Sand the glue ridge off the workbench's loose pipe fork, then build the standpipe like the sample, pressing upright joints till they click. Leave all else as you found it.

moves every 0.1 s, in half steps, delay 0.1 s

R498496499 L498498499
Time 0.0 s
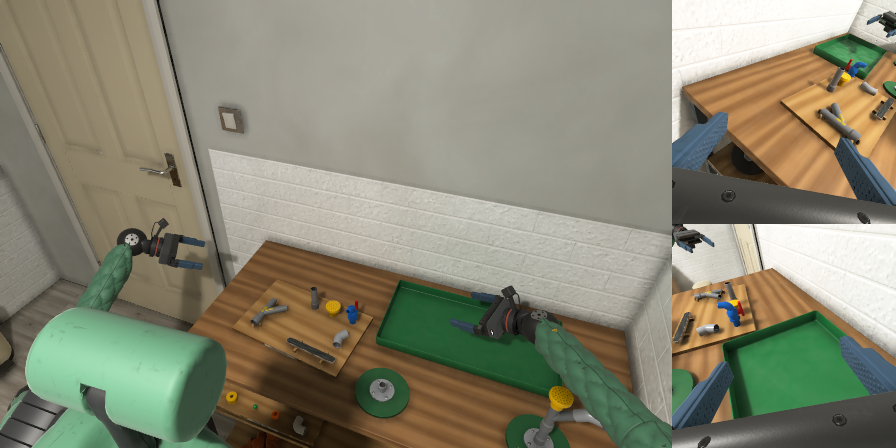C537 R586733463431535563565492576110e629681305 L386733523590540516519497402110e298761405

R499494497 L498494499
R499484497e500492513 L499486497e506488506
R499472497e500478513 L499472497e507476505
R498460499e499464515 L497460497e506462506
R499452497e500460513 L497452497e506456508
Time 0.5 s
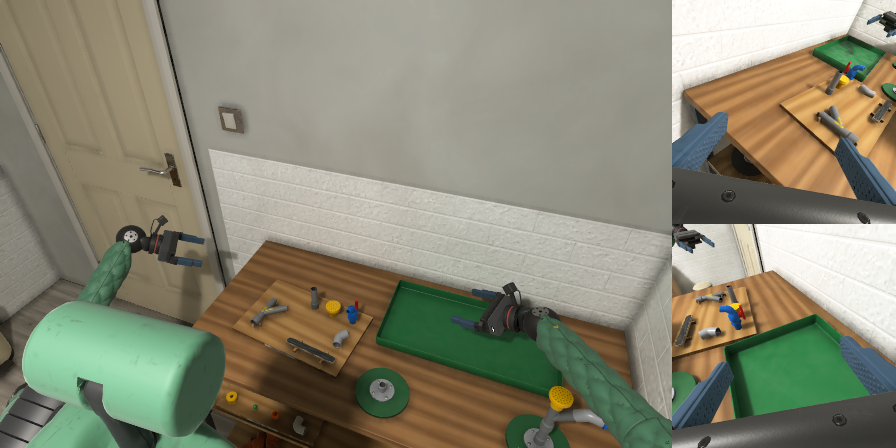C537 R586727463431535563565492576110e629677305 L386727523590540516519497402110e298757405

R498440499e500456513 L498442499e504452512
R498446499e500458513 L498446499e507454511
R496452499e500460513 L498454499e508456507
R499452497e500458513 L499454497e506456506
R499452497e500458513 L499452497e506456508
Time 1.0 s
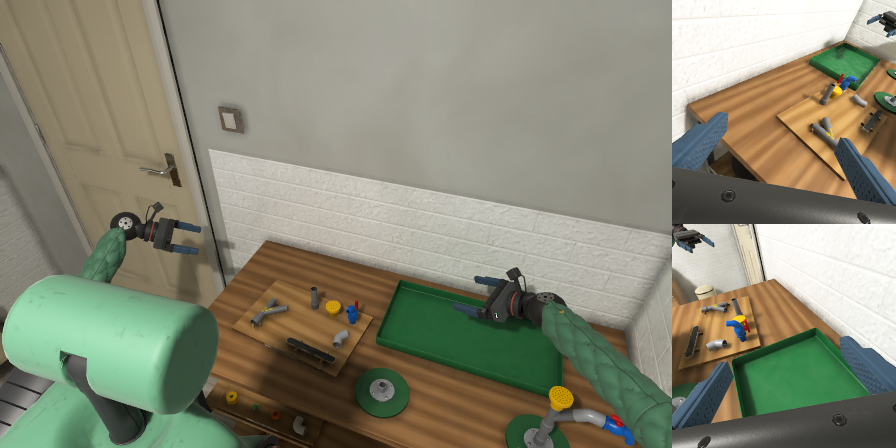C537 R586714463431535563565492576110e629665305 L386714523590540516519497402110e297744406

R499456497e499462515 L499456497e506458506
R499456497e499462515 L498458499e508460507
R498454499e499460515 L498454499e508458507
R498452499e499460515 L499452497e507456509
R497452497e499460515 L499454497e506458508
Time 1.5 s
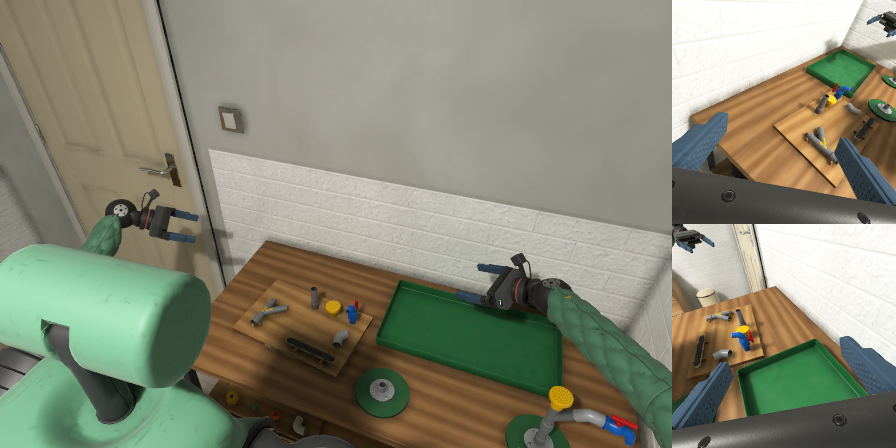C537 R586704463431535563565492576110e629653305 L386703523590540516519497402110e297733406

R499454497e499460515 L499456497e506458508
R499456497e499462515 L497456497e508460507
R498456499e499462515 L496456499e508458507
R499460497e498462516 L498462499e508460507
R499468497e500466517 L499470497e509464505
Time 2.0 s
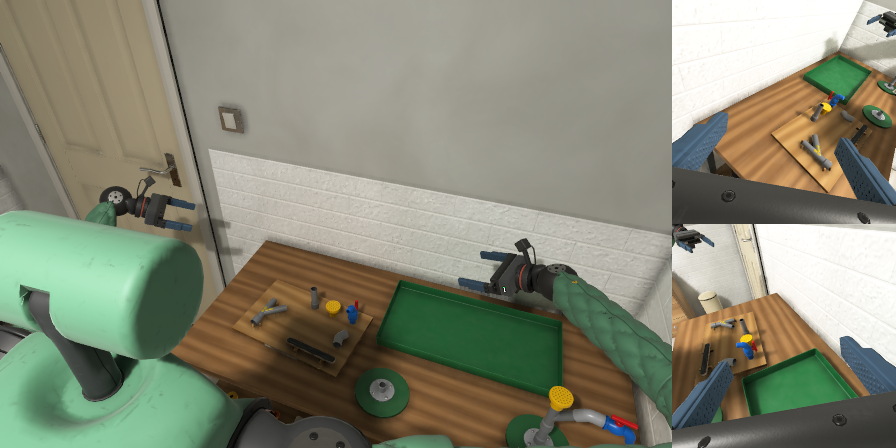C537 R586693463431535563565492576110e629642305 L386693523590540516519497402110e297722405

R498478499e498478516 L499480497e509476505
hold
hold
hold
hold
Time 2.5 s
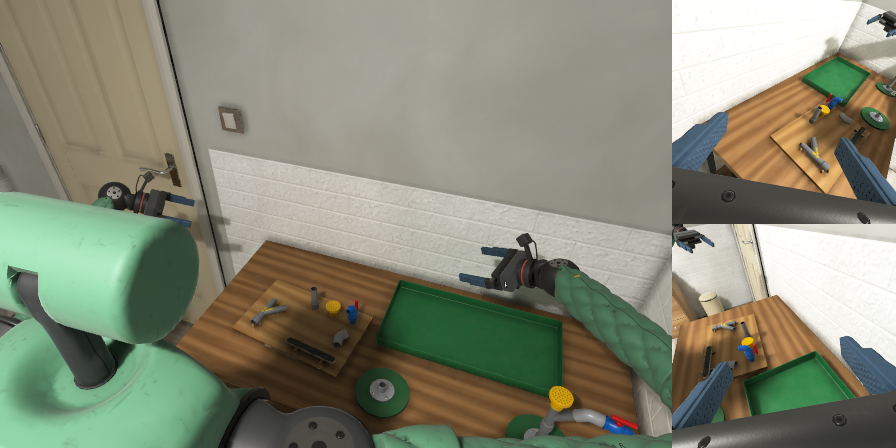C537 R586691463431535563565492576110e629639305 L386691523590540516519497402110e297719405

hold
R510484495494496492500
R525472494488492485500
R548448496483490481500
R565432496480488478500
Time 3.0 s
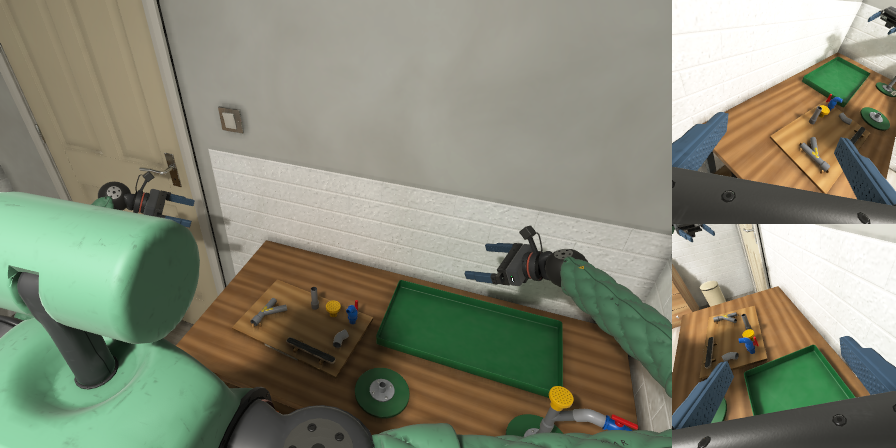C537 R591686462431545557560492579110e629635306 L386690523590540516519497402110e297719405

R573420496482488479500
R575420497484488479500e497456545
R578418496483488481500e495454549
R576418495481488481500e493458555
R576420495480488478500
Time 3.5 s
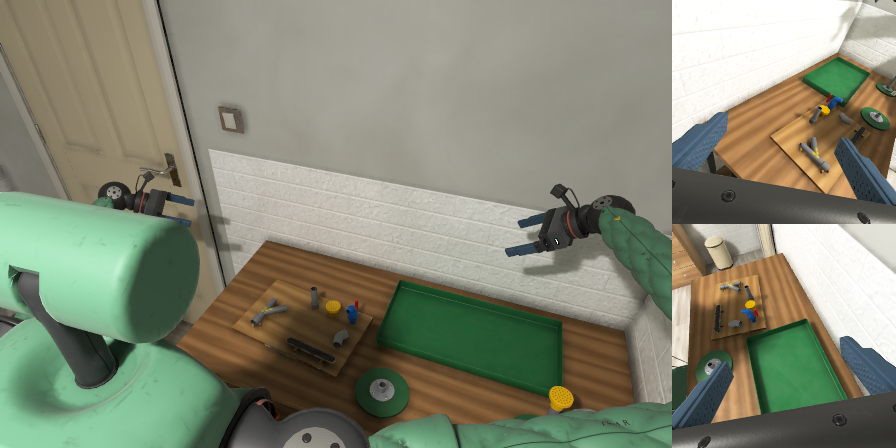C537 R612666461436565540550496587110e629624313 L386690523590540516519497402110e297719405

R572424496481488476500
R551442495484488479500
R529464496488490485500
R512482496493494491500
hold
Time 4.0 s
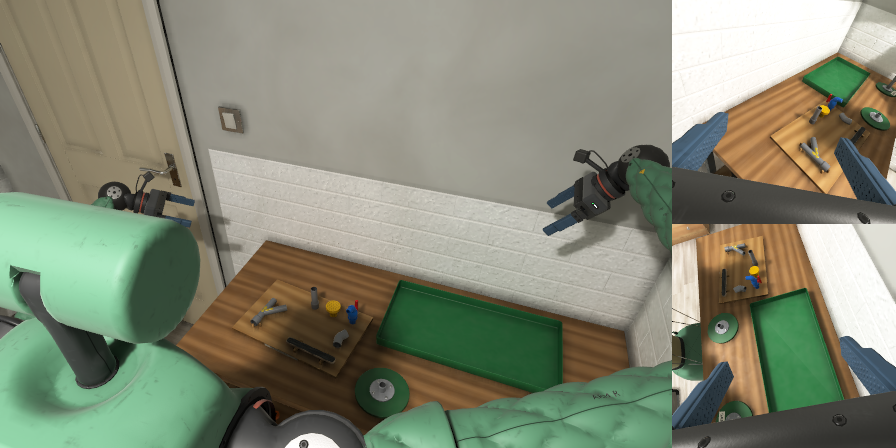C537 R625653461444579525541500591110e627616322 L386690523590540516519497402110e297719405

hold
hold
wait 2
R494494498
hold
hold
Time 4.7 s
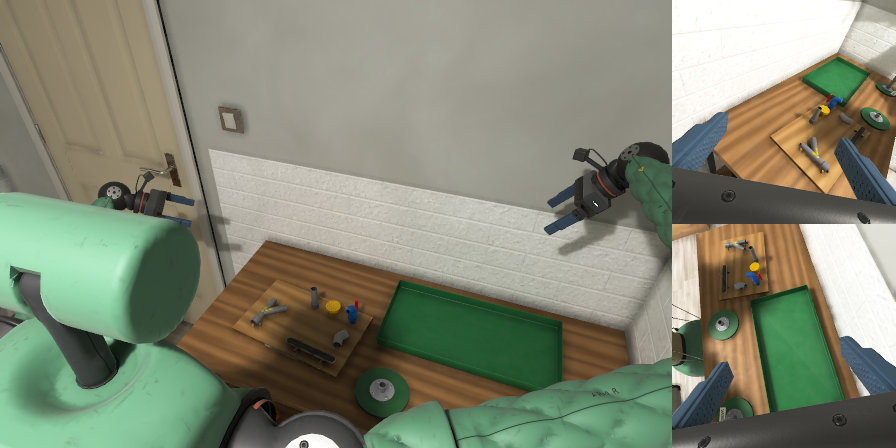C537 R624653461444579525541500591110e627616322 L386690523590540516519497402110e297719405

hold
R500496489494500494500
R504498478485498488500
R510498461478494484500
R514498448475494481500
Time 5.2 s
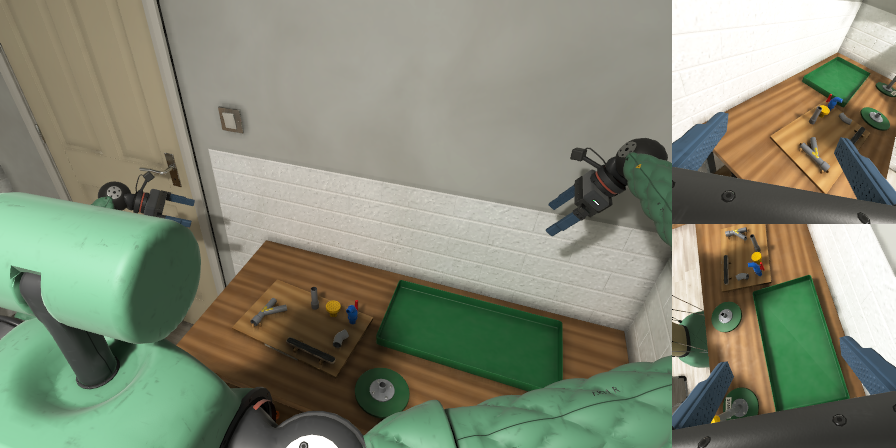C537 R626654457449584517540506592110e626614323 L386690523590540516519497402110e297719405

R517498440472494477500
R516496444472494477500e494474517
R508496458476494483500
R504496476483494488500
hold
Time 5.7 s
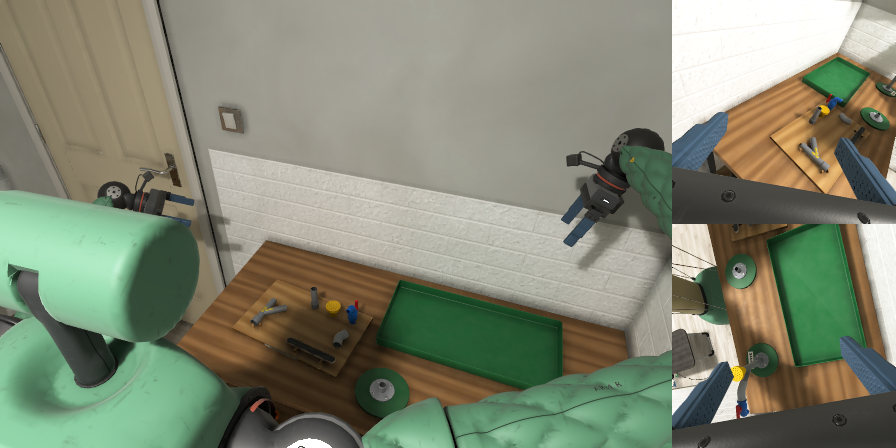C537 R629654445464593496537519591110e626609322 L386690523590540516519497402110e297719405

R499496496
hold
hold
hold
hold
